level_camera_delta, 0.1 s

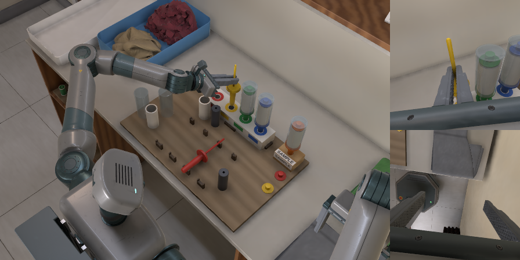R 341 983 404, 0 100 0, 68 0 -74, 128. L 144 1227 1170, 81 41 42, 46 0 -89, 7. Base. Camera 1461, 0 80 60, 100 0 0

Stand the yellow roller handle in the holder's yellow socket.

R500500500 L500505500500500500493 B500500500
